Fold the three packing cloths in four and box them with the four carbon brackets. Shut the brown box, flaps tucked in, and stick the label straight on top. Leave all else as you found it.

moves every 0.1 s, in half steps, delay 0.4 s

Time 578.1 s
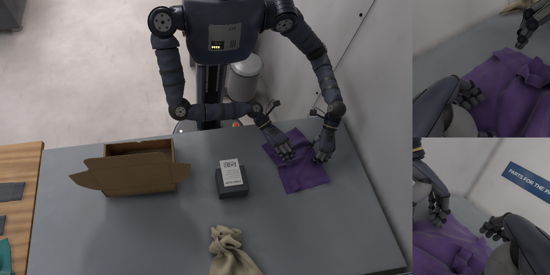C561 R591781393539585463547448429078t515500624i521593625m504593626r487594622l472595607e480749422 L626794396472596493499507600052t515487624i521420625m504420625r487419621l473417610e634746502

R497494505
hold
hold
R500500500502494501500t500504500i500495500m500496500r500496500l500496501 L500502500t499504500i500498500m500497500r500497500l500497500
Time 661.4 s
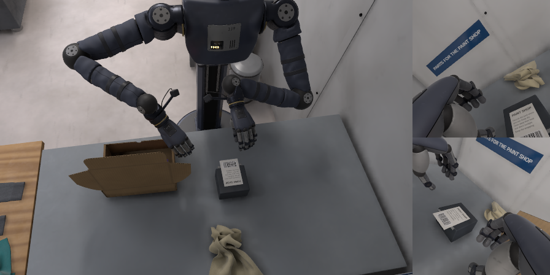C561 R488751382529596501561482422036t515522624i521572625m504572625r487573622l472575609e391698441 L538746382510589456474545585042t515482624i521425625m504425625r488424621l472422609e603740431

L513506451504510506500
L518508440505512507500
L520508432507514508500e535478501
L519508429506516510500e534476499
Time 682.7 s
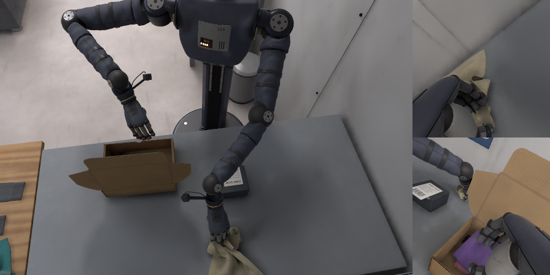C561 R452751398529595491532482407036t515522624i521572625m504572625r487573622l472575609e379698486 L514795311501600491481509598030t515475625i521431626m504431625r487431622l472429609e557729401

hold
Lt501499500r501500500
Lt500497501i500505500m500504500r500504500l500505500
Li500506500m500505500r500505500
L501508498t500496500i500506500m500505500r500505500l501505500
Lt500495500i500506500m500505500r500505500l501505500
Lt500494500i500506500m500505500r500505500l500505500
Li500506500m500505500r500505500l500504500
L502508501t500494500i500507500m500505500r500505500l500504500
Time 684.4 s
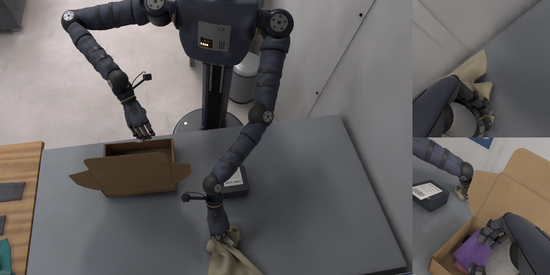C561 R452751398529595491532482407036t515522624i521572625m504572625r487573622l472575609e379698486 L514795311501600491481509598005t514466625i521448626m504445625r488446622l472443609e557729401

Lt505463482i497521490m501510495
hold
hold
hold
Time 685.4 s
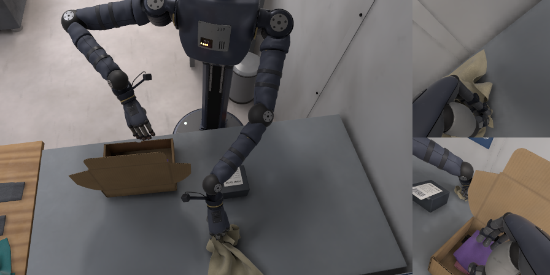C561 R452751398529595491532482407036t515522624i521572625m504572625r487573622l472575609e379698486 L514795311501600491481509598000t513461624i522452625m505449625r488453622l472451609e557729401

hold
hold
L502508501
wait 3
L502510501
hold
hold
L503494499
L506484501
L510466503
L513450504
L517434506498504499500
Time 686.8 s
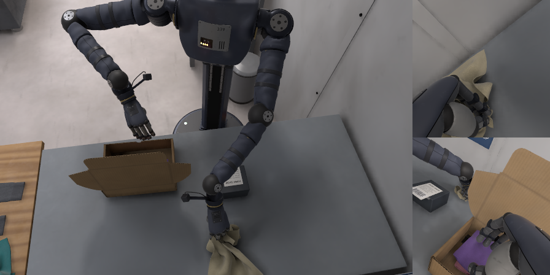C561 R452751398529595491532482407036t515522624i521572625m504572625r487573622l472575609e379698486 L514795311501600491481509598000t513461624i522452625m505449625r488453622l472451609e557729401

L521434508495506497500
L515458505
L505486503
hold
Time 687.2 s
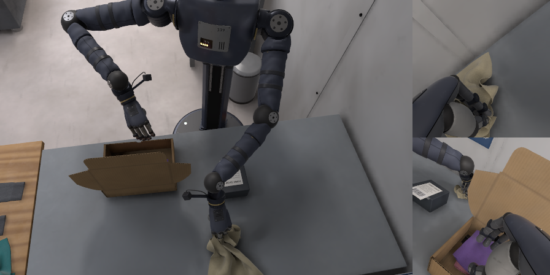C561 R452751398529595492532482407036t515522624i521572625m504572625r487573622l472575609e379698486 L516788311502600491480509598000t512460624i522453625m505448625r488453622l472451609e563730401

hold
hold
hold
L513470504496506500500
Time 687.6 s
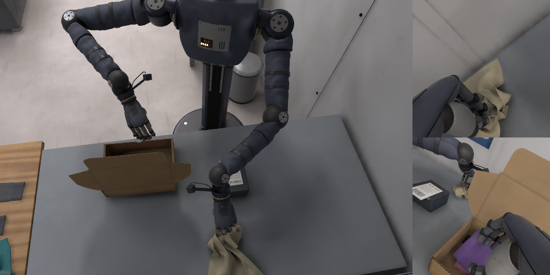C561 R452751398529595491532482407036t515522624i521572625m504572625r487573622l472575609e379698486 L519779312502599489483511598000t512460624i522453625m505448625r488453622l472451609e570729400

L523440507492510498500
L531428509492510498500e560484496
L528428511494508499500e554480495
L526426510495508497500
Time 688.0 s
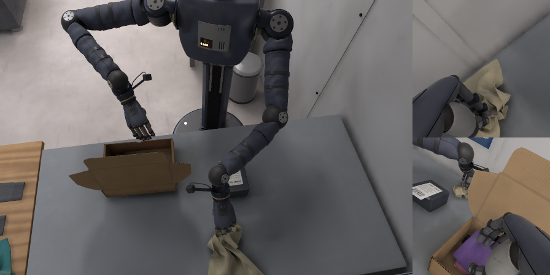C561 R452751398529595491532482407036t515522624i521572625m504572625r487573622l472575609e379698486 L519779312502599489483511598000t512460624i522453625m505448625r488453622l472451609e570729400

L520426510493508496500
L516424508492508498500
L513424511491510500500
L511422510488510501500
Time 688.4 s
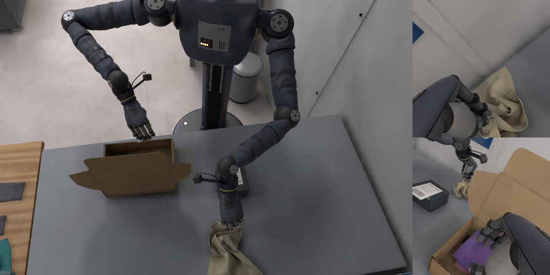C561 R452751398529595491532482407036t515522624i521572625m504572625r487573622l472575609e379698486 L524765314502599483490517598000t512460624i522453625m505448625r488453622l472451609e582727400

L508422511488508501500e530476497
L506422510490508502500e525472494
L505424509491508500500e522474495
L505424509490508502500e518474495
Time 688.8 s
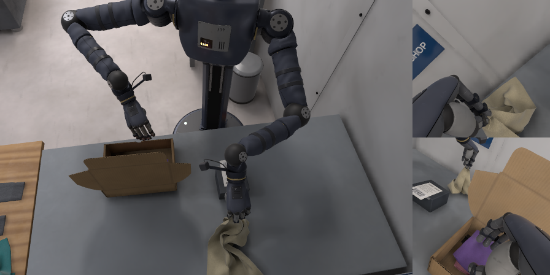C561 R452751398529595492532482407036t515522624i521572625m504572625r487573622l472575609e379698486 L528749315502597477497523597000t512460624i522453625m505448625r488453622l472451609e590723399

L504424511490508502500i497517491
L506422510490508502500
L505424512491508500500
L502422510488508501500
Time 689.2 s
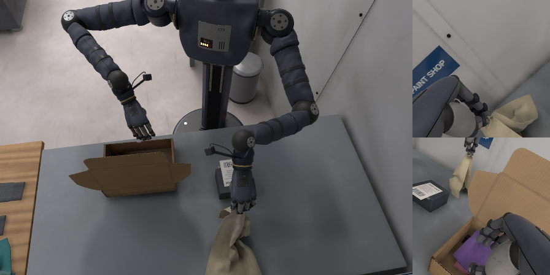C561 R452751398529595492532482407036t515522624i521572625m504572625r487573622l472575609e379698486 L529732317500595469502531595000t512460624i522453624m505448625r488453622l472451609e595718398

L499422511488508501500
L497424512491506500500
L494424513493506501500e498468490
L489424513492504503500e496466489
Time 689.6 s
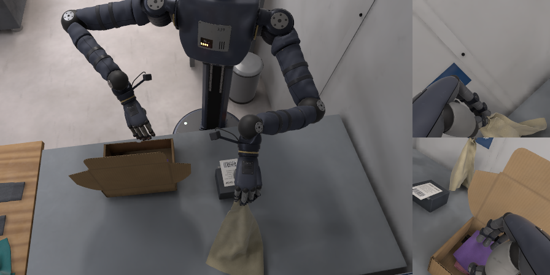C561 R452751398529595491532482407036t515522624i521572625m504572625r487573622l472575609e379698486 L530716319497592462508538592000t511460624i521453625m505448625r488453622l472451609e598713398

L488424512490504502500e495462488
L487424514490504502500e490464488
L488424512491504500500e486466489
L487424514493506501500
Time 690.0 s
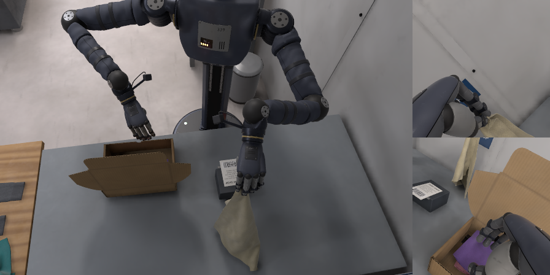C561 R452751398529595492532482407036t515522624i521572625m504572625r487573622l472575609e379698486 L530702321495590456511544589000t511459624i521454624m505447625r488453622l472451609e599707396

L487426514492506503500
L490432511492504503500
L491442509493502501500
L494454508493502501500
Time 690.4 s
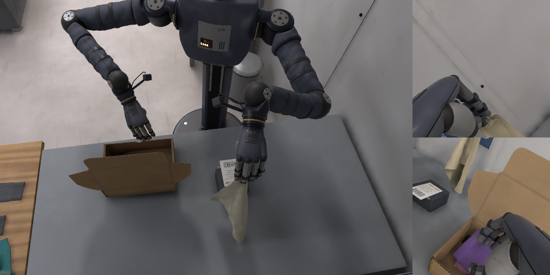C561 R452751398529595492532482407036t515522624i521572625m504572625r487573622l472575609e379698486 L527683324492586450514551585000t511459624i521454624m505447625r488453622l472451609e597699394

L495468506
L498484504
hold
hold
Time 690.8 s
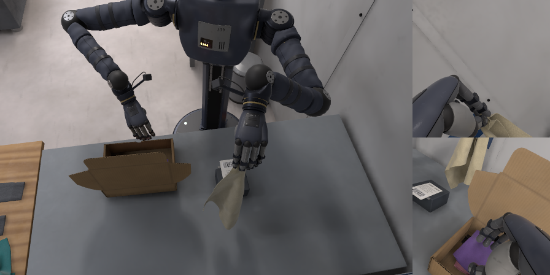C561 R452751398529595491532482407036t515522624i521572625m504572625r487573622l472575609e379698486 L524669326489583446516555582000t511459624i521454624m505447625r488453622l472451609e594693392

hold
L500500500 B500500503
B500500513
B500500531
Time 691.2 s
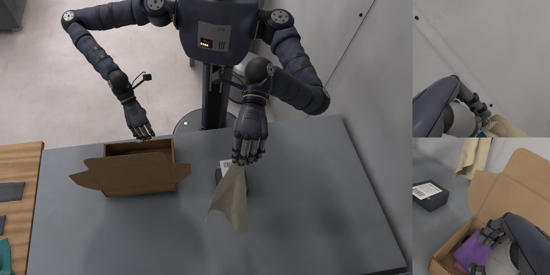C561 R452751398529595491532482407036t515522624i521572625m504572625r487573622l472575609e379698486 L524664327489582444516557581000t511459624i521454624m505447625r488453622l472451609e592691391

L505500498 B500500548
R507500499 L510500498 B500500560
B500500566
R504498500 L505500503 B500500568
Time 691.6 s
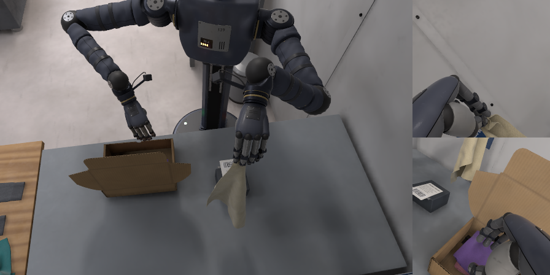C561 R453751397529595492533482407036t515522624i521572625m504572625r487573622l472575609e379698484 L525664327490582444515557581000t511459624i521454624m505447625r488453622l472451609e594691392

R500498500 B500500563
B500500552
R497500501 L496498500 B500500537
B500500520
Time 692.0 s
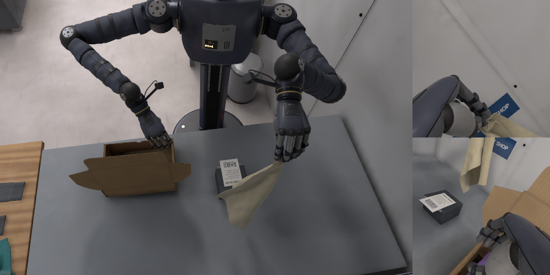C561 R471751388530595497548482414036t515522624i521572625m504572625r487573622l472575609e384698461 L554665330499582443502557582000t511459624i521454624m505447625r488453622l472451609e611691406

R496500500 L494498499
R493500501 L492500498
hold
L499500502
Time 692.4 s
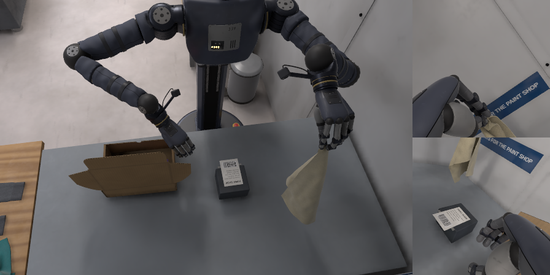C561 R490751382530596501561482423036t515522624i521572625m504572625r487573622l472575609e392698440 L581665338507582444489557581000t511459624i521454624m505447625r488453622l472451609e624691422

hold
hold
hold
R500500500
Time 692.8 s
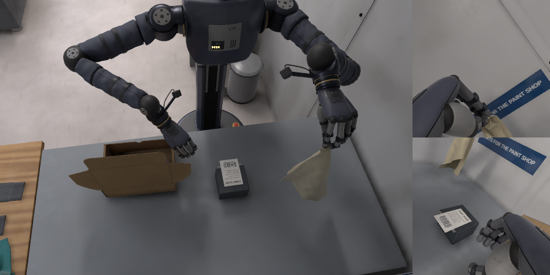C561 R490751381530595502562482423036t515522624i521572625m504572625r487573622l472575609e392698439 L582665338508582444488557581000t511459624i521454624m505447625r488453622l472451609e625691423

hold
hold
hold
hold
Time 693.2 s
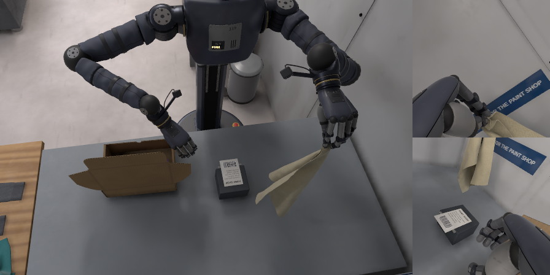C561 R490751381530595502562482423036t515522624i521572625m504572625r487573622l472575609e392698439 L582665338508582444488557581000t511459624i521454624m505447625r488453622l472451609e625691422

hold
hold
hold
hold
